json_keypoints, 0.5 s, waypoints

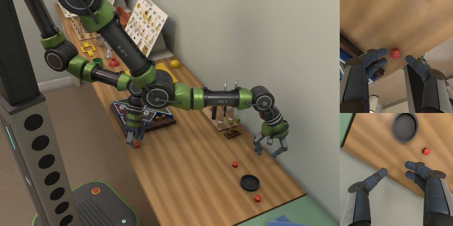R 503 -639 909, -1 3 -100, -44 90 4, 37, tips 0 -28 146, 12 26 147, -12 26 147. L 226 -200 836, 3 2 -100, -89 -45 -4, 38, tips 0 28 145, 12 -27 146, -12 -27 147. Base. Camera -346 -1024 1774, 53 57 -62, 73 -68 0
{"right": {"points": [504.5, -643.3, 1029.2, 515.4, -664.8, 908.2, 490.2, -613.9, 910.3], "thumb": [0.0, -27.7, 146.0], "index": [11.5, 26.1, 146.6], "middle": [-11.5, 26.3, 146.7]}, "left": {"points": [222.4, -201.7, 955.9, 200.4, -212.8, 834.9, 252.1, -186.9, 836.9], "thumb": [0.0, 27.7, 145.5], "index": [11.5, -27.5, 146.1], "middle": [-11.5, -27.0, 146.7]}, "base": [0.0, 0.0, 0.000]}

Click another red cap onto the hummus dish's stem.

{"right": {"points": [453.6, -562.0, 1003.0, 465.8, -586.0, 882.1, 438.1, -531.1, 884.0], "thumb": [0.0, -30.5, 145.9], "index": [11.5, 28.7, 146.6], "middle": [-11.5, 29.5, 146.6]}, "left": {"points": [222.3, -201.8, 938.3, 207.7, -209.2, 817.7, 244.6, -190.8, 819.1], "thumb": [0.0, 18.3, 145.4], "index": [11.5, -20.1, 146.1], "middle": [-11.5, -17.7, 146.6]}, "base": [0.4, 0.7, 0.001]}
